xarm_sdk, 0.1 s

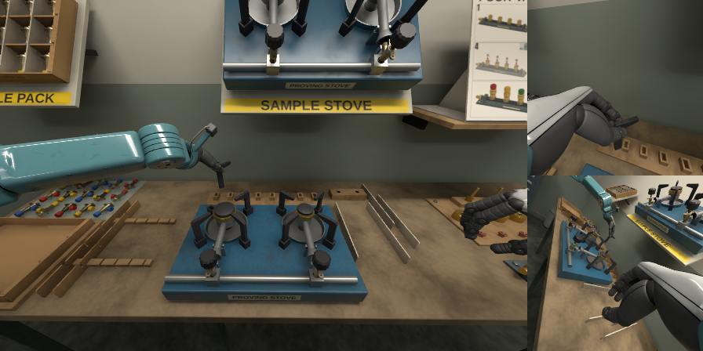R 408 -385 181, 17 19 -97, 65 72 26, 22, tips 15 28 124, 21 65 125, 4 66 126. L 679 139 166, 38 -52 -77, -80 -59 0, 4, tips 15 -35 124, 21 -54 126, 4 -55 125. Base. Head 0 33. Camera 212 0 438, 84 0 -54, 0 -100 0
right.set_servo_cartesian([408.4, -385.2, 181.0, 165.1, 0.1, 137.9])
right.set_gripper_position(197)
right.move_thumb(14.8, 28.2, 123.9)
right.move_index(20.9, 65.3, 125.2)
right.move_middle(3.8, 65.6, 125.6)
left.set_servo_cartesian([679.4, 138.7, 166.3, -179.9, -40.0, -53.6])
left.set_gripper_position(35)
left.move_thumb(15.3, -35.3, 124.3)
left.move_index(20.7, -53.9, 125.5)
left.move_middle(4.5, -54.6, 125.2)
base.move(0.0, 0.0, 0.0)
head.move(0.0, 32.7)

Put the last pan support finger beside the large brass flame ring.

right.set_servo_cartesian([408.3, -385.3, 181.0, 165.1, 0.1, 137.9])
right.set_gripper_position(203)
right.move_index(20.9, 65.4, 125.2)
right.move_middle(3.8, 65.4, 125.2)
left.set_servo_cartesian([667.2, 142.0, 172.0, -180.1, -39.8, -66.7])
left.set_gripper_position(0)
left.move_thumb(16.5, -43.7, 122.0)
left.move_index(20.7, -48.4, 123.6)
left.move_middle(4.6, -51.6, 123.9)
base.move(0.0, -0.1, 0.0)
head.move(-0.1, 32.8)
